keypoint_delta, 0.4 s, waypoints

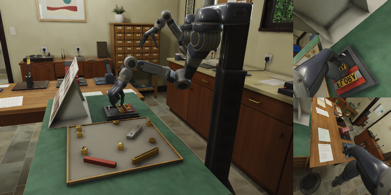R 20 135 1558, 0 100 0, -96 0 29, 96, tips 15 -12 123, 21 106 124, 4 106 125, -13 107 122, -28 104 102. L -144 403 1059, 20 98 8, 93 -22 31, 8, tips 16 -31 124, 15 -63 125, 7 -45 63, -10 -43 56, -22 -41 51. Base. Camera 446, 1 32 95, 100 -2 0

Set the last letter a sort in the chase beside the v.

R500500500t500500500 L500505499493503498508499503t500488497i503513496m500500500r500500500l501501500 B500500500
